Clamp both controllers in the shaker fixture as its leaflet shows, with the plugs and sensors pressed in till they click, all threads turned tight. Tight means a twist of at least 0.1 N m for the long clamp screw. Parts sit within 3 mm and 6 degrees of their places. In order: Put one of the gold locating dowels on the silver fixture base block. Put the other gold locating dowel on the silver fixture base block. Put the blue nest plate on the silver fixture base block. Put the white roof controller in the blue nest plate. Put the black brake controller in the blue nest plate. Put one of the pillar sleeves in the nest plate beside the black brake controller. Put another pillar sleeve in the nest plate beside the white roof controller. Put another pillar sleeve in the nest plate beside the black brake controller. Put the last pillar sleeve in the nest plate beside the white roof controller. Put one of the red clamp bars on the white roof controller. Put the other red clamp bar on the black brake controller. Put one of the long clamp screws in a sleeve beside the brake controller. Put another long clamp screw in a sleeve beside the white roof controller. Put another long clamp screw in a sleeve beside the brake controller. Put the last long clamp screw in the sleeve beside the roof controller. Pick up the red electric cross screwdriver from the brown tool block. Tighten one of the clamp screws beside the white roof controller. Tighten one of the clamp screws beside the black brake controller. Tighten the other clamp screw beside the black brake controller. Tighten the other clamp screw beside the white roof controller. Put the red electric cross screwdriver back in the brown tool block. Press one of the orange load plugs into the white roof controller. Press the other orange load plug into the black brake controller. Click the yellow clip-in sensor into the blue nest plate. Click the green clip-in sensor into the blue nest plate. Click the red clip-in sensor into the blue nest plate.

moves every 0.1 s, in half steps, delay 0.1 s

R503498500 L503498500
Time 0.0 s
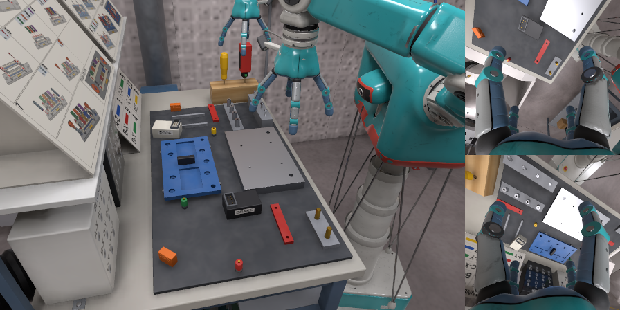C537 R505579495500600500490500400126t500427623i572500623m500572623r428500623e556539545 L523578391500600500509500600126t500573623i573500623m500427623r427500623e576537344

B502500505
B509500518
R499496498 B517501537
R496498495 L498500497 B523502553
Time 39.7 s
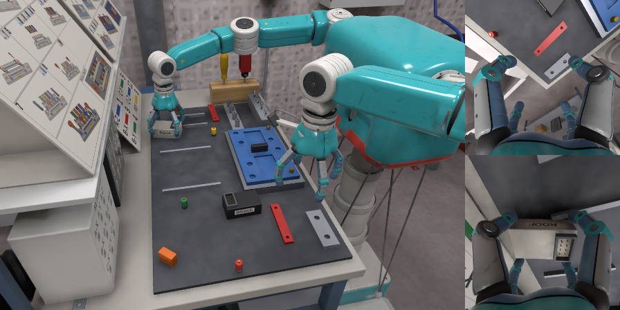C537 R440646489495600498565502424095t500446623i554500623m500554623r446500623e505583525 L533609376499600500480500598100t500557623i557500623m500443623r443500623e589552330

Ri495500500m500495500r505500500
Rt500501500i488500499m500487499r513500499
Rt500517497i466500491m500465491r535500491
Rt500533490i450500478m500449478r551500478
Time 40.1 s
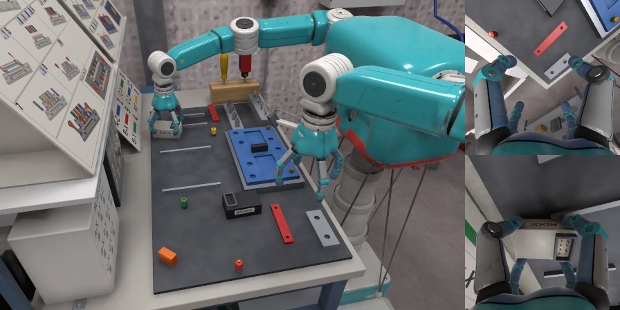C537 R440646489495600498566502424080t500453623i546500623m500546623r454500623e505583525 L533609376499600500480500598100t500557623i557500623m500443623r443500623e589552330

Rt500536487i447500473m500448474r552500474
R503482500t500533489i450500476m500451477r548500477
R503460500t500527493i456500482m500456483r543500483
R516446495498488501500t500521496i462499487m500462487r537499488
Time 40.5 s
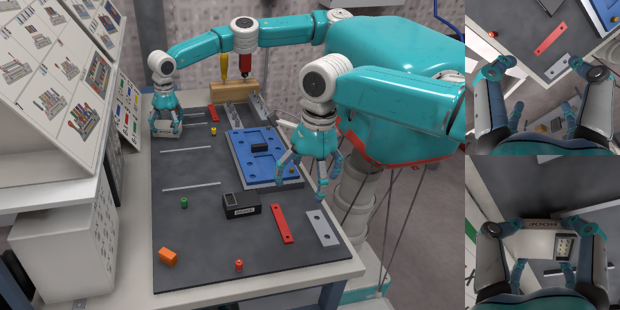C537 R440645489495600499566502424075t500456623i544500623m500544623r456500623e505582525 L533609376499600500480500598100t500557623i557500623m500443623r443500623e589552330

R540450491498472501500t500518497i466499490m500467490r532499491
R563464484500456500500t500516498i469499492m500470492r529499492 L503498500
R579478479500446500500t500515498i470499492m500471493r528499493
R585486477500440500500i470499492r528499493
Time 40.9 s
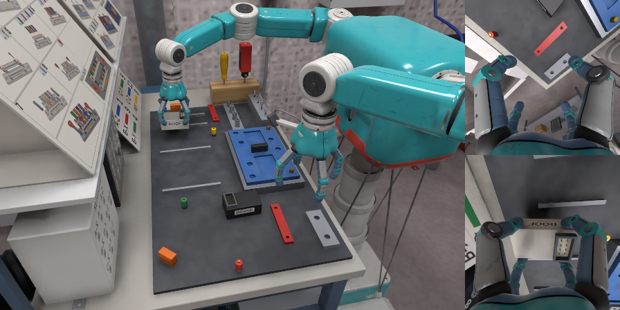C537 R450636486495600497582502443077t500454623i545500623m500544623r456500623e505574536 L533609376499600500480500598100t500557623i557500623m500443623r443500623e589552330

R587488476500438500500t500518497i467499491m500468491r531499492
R587488476499438498500t500520497i466499490m500467491r532499491
R587488476499438498500t500520496i465498489m501466490r533498490
R587488476500440500500i465498489r533498490
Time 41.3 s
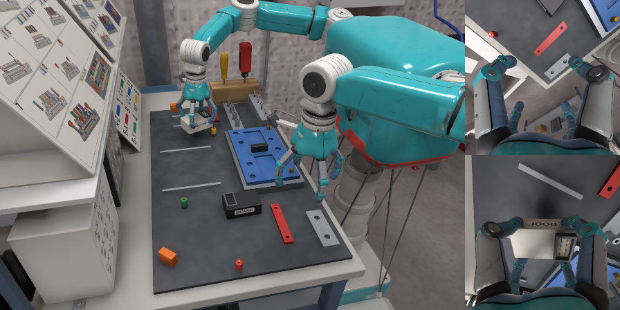C537 R467635481496600495598503481076t500455623i544500623m500544623r456500623e506570545 L533609376499600500480500598100t500557623i557500623m500443623r443500623e589552330

R587490476502440499500t500519497i466498490m501467491r532498491
R584490476502438499500i466498490m501467491r532498491
R584488476499438498500t500518497i467498490m501468491r531498491e501488494
R585488477499440498500i467498491m501468491r531498492
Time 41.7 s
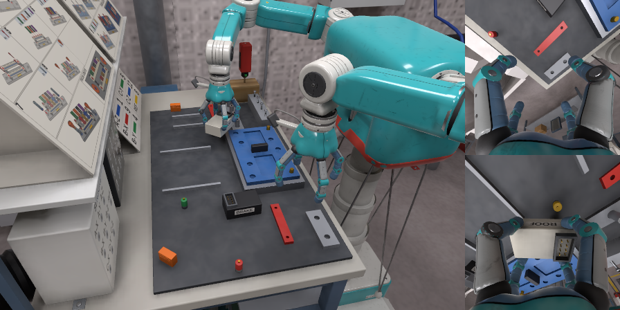C537 R488633475499600495594503534076t500455623i544500623m500544623r456500623e506568547 L533609376499600500480500598100t500557623i557500623m500443623r443500623e589552330

R585488477500440500500i467498491m501468491r531498492 L503496500
R584490476500442500500i467497490m501468491r531497491
R581490478500444500500i467497490m501468491r531497491
R561498482500456500500i467497490m501468491r531497491
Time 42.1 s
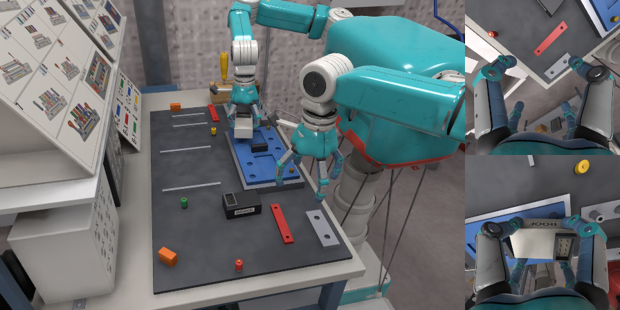C537 R506632470501600495569503572076t500455623i544500623m500544623r456500623e506566545 L533609376499600500480500598100t500557623i557500623m500443623r443500623e589552330

R535512490502474499500i467497490m501468491r531497491
R515514497500490497500i467497490m501468491r531497491
R506504501i467497490m501468491r531497491
R503498500i467497490m501468491r531497491
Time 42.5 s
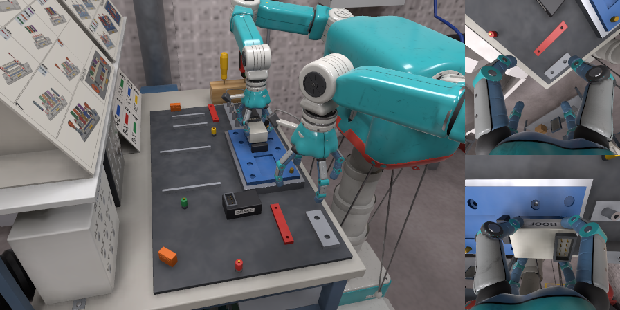C537 R513634468503600496556502583076t500455623i544500623m500544623r456500623e506567541 L533609376499600500480500598100t500557623i557500623m500443623r443500623e589552330

Ri467496490m501468491r531496491
Ri467496490m501468491r531496491
R503498500500500503500i467496490m502468491r531496491
R504502502496498505500i467496490m502468491r531496491
R506506501495498506500i467496490m502468491r531496491
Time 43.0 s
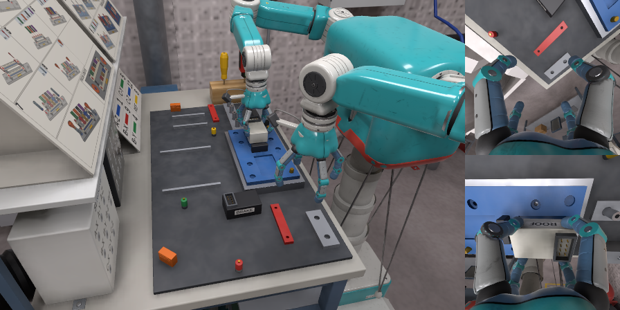C537 R513634468502600496556502583076t500455623i544500623m500544623r456500623e506567541 L533609376499600500480500598100t500557623i557500623m500443623r443500623e589552330

R504506502496500508500i467496490m502468491r531496491
R503506500496500508500i467496490m502468491r531496491
R503506500i467496490m502468491r531496491
R505506504t500519497i467496490m502468491r531496491
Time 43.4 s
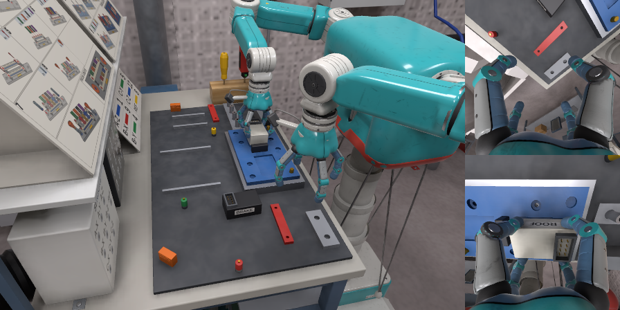C537 R514636468497600492555508583076t500455623i544500623m500544623r456500623e506568543 L533609376499600500480500598100t500557623i557500623m500443623r443500623e589552330

R505502506i467496490m502468491r531495491
R505498506i467495490m502468491r531495491
R504500505502500499500i467495490m502469491r531495491
R504504502503500498500i466495490m502469491r531495491
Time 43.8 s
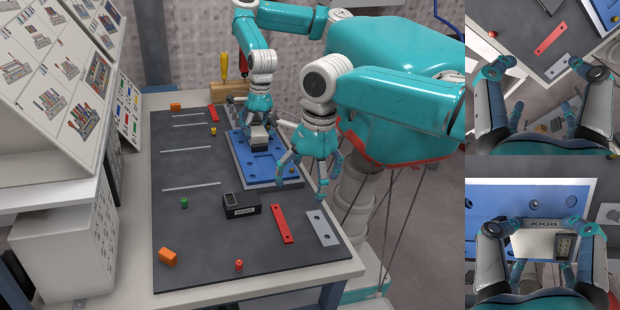C537 R514638469496600492555509583076t500455623i544500623m500544623r456500623e506568543 L533609376499600500480500598100t500557623i557500623m500443623r443500623e589552330

R502504499504500495500i466495490m502469491r531495491
R499502498505500494500i466495489m502468491r531495491
R500500497504500495500i466495489m502469491r531495491
R500500497503500498500i466495489m502469491r531495491
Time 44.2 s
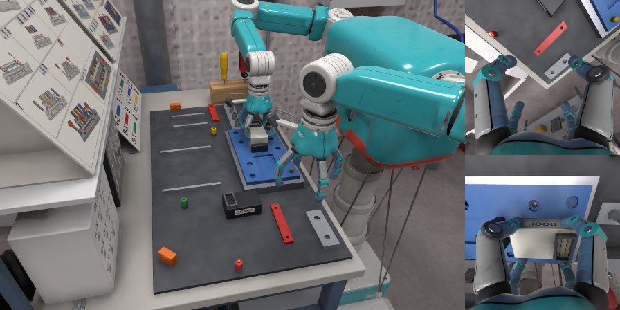C537 R514639469500600494555505583076t500455623i544500623m500544623r456500623e505569542 L533609376499600500480500598100t500557623i557500623m500443623r443500623e589552330

R500500497i466495490m502469492r531495492
R500500500i466495490m502469492r531495492
R500500500500500500500i467495490m502469492r531495492
Ri467495490m502469492r530495492
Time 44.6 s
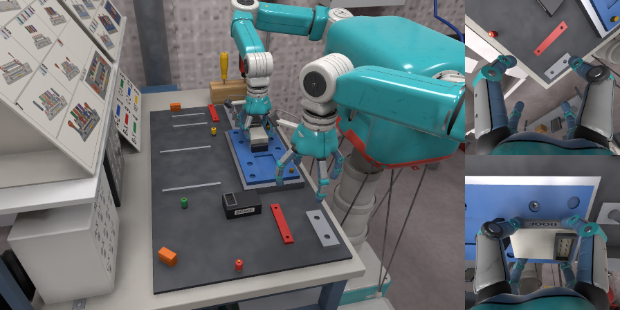C537 R514639468501600496555503583076t500455623i544500623m500544623r456500623e505570541 L533609376499600500480500598100t500557623i557500623m500443623r443500623e589552330

Ri467495490m502470492r530495492
Ri467495490m502470492r530495492
Rt500511499i481497497m501483497r518497497 L495502504500504500500t500495500i499500500m500501500r501500500
Rt500501500i498500500m500498500r502500500 L482514516500514500500t500489500i490500500m500511500r510500500
Rt500499500i501500500m500501500r499500500 L467526526500524500500t500497500i498500500m500502500r502500500
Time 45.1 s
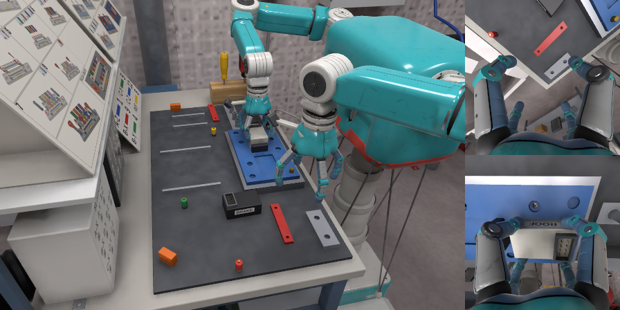C537 R514639468501600496555503583077t500455623i544500623m500544623r456500623e505570541 L533609376499600500481500598100t500556623i557500623m500443623r443500623e589552330

R500498500t500497500i502500500m500502500r498500500 L454536536500532500500t500495500i492500500m500509500r509500500
Rt500497500i503500500m500503500r497500500 L446542542500538500500t500504500i501500500m500498500r499500500
R501496502t500493500i507500500m500507500r493500500 L443544544500540500500
R501484502t500493500i508500500m500508500r492500500 L441546545500542500500t500503500
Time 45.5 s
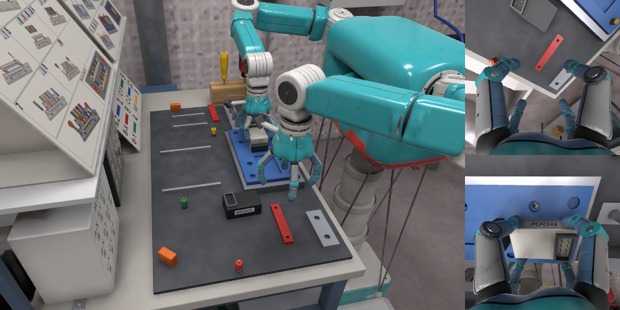C537 R514639468501600496555503583083t500451623i548500623m500548623r453500623e505570541 L523617384500600500505500600086t500550623i550500623m500451623r451500623e575555335

R503464500t500496500i506500500m500506500 L443546547501542502500
R500446510i502500500m500502500r497500500 L446544545501540502500
R495438534t500501500 L448540541500538503500e443522544
R491442559m500499500r501500500 L456536537500532503500
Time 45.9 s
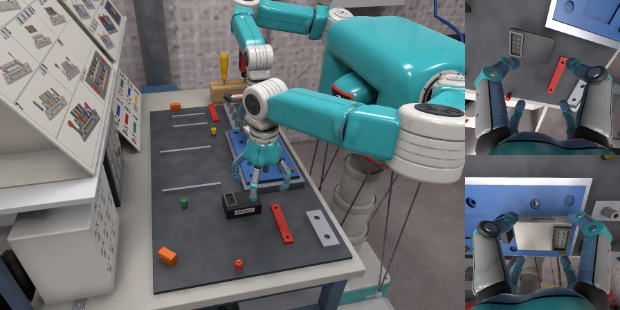C537 R514634469501600496555503583096t500446623i554500623m500555623r446500623e506566542 L512627393500600500532499595092t500553623i552500624m500448623r448500623e560563343

R488454578503500500500 L467526529498524501500
R484464586e527472582 L480516517500516500500
R482466587e533478582 L492506506
R485466588e539482583
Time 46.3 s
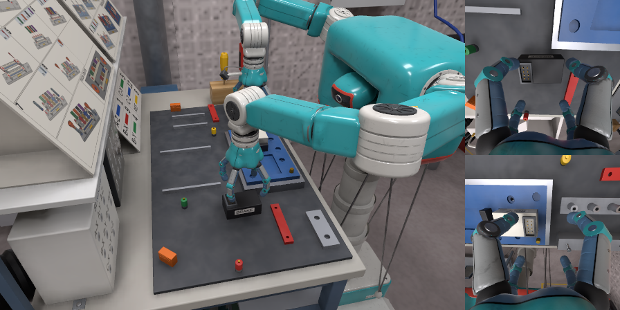C537 R510622485500600497555502583094t500446623i554500623m500554623r446500623e510559558 L502635400500600500553500584092t500553623i552500623m500447623r448500623e552566350

R486468589503500500500e542488581
R483466589e547490577
R483466589e552488571
R482468587503500500500 L501496502
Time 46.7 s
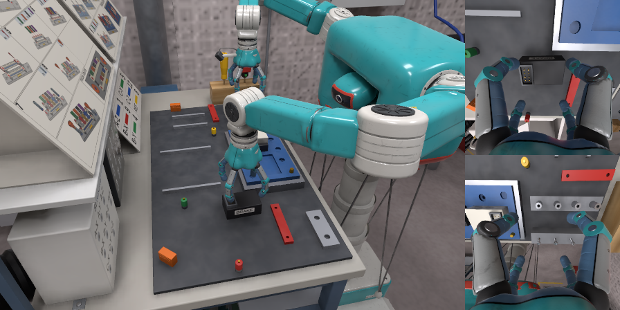C537 R506615505500600498555502584094t500446623i554500623m500554623r446500623e520556577 L502635400500600500554500584092t500553623i552500623m500447623r448500623e552567350

R484468583
R486472572
R490476557503500500500
R493484538
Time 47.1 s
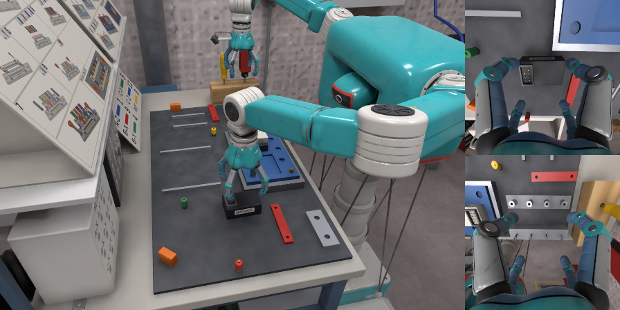C537 R503609521500600499555501584094t500446623i554500623m500554623r446500623e531554590 L502635400500600500554500584092t500553623i552500623m500447623r448500623e552567350

hold
hold
hold
hold
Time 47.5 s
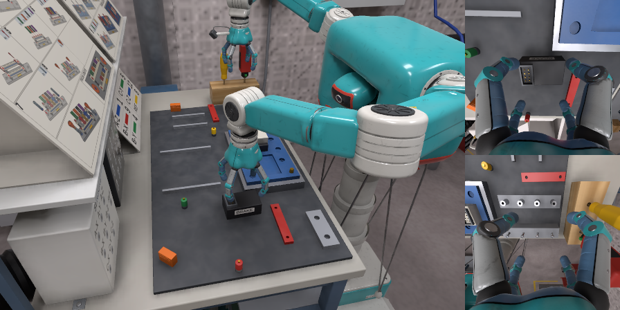C537 R501607528500600500555500584094t500446623i554500623m500554623r446500623e534554592 L502635400500600500554500584092t500553623i552500623m500447623r448500623e552567350

hold
L502502499
L499506498
L499508498
L500508500
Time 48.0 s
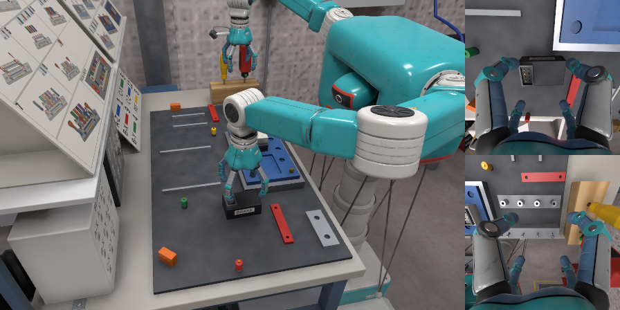C537 R501607527500600500555500584094t500446623i554500623m500554623r446500623e534554592 L502635400500600500554500584092t500553623i552500623m500447623r448500623e552567350

L500510500500498500500
L500510500
L500508500
L500508500
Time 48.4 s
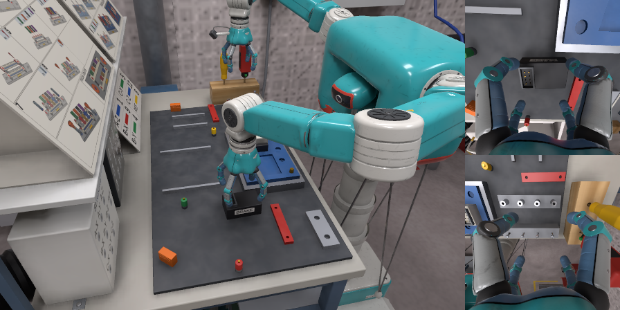C537 R501607527500600500555500584094t500446623i554500623m500554623r446500623e534554592 L501638400500600500553500585092t500553623i552500623m500447623r448500623e551569350

L500508500
L500508500
L500508500
L500508500500498500500
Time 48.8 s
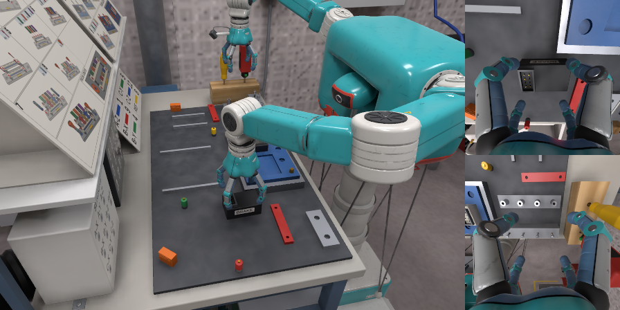C537 R501607527500600500555500584094t500446623i554500623m500554623r446500623e534554592 L501641400500600500553500585092t500553623i552500623m500447623r448500623e551570351

L500508500
L502508499
L502508499
L501508502
